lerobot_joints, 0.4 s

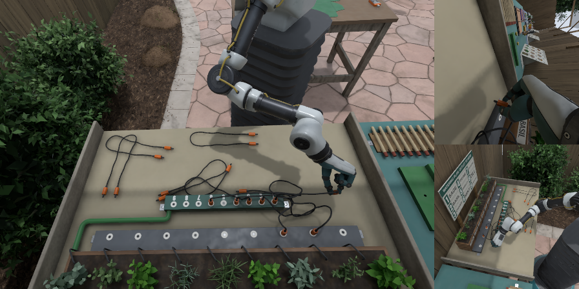R joints -8 45 103 41 -39 -47, 471 -454 86, 44 -43 -79, 71 71 2, 4, tips 15 32 125, 16 57 126, 7 45 64, -10 42 57, -21 41 52. Torso joints 455. Base. Camera 382 -882 758, -39 41 -83, 77 64 -4
{"j1.pos": -8.1, "j2.pos": 45.1, "j3.pos": 102.9, "j4.pos": 40.9, "j5.pos": -39.5, "j6.pos": -47.2, "grip.pos": 4, "thumb_x.pos": 15.1, "thumb_y.pos": 32.1, "thumb_z.pos": 125.2, "index_x.pos": 15.8, "index_y.pos": 57.1, "index_z.pos": 126.4, "middle_x.pos": 6.7, "middle_y.pos": 44.7, "middle_z.pos": 64.5, "ring_x.pos": -10.2, "ring_y.pos": 42.4, "ring_z.pos": 57.1, "little_x.pos": -21.5, "little_y.pos": 41.0, "little_z.pos": 52.0, "t1.pos": 454.8, "forward.pos": 0.0, "left.pos": 0.0, "turn_left.pos": 0.0}

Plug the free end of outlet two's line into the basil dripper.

{"j1.pos": 0.3, "j2.pos": 33.4, "j3.pos": 93.3, "j4.pos": 16.3, "j5.pos": -36.3, "j6.pos": -41.0, "grip.pos": 0, "thumb_x.pos": 13.4, "thumb_y.pos": 48.6, "thumb_z.pos": 120.2, "index_x.pos": 18.3, "index_y.pos": 43.0, "index_z.pos": 121.4, "middle_x.pos": 6.7, "middle_y.pos": 44.7, "middle_z.pos": 63.5, "ring_x.pos": -10.4, "ring_y.pos": 42.4, "ring_z.pos": 56.4, "little_x.pos": -21.3, "little_y.pos": 41.3, "little_z.pos": 51.8, "t1.pos": 454.8, "forward.pos": 0.1, "left.pos": 0.1, "turn_left.pos": 0.0}
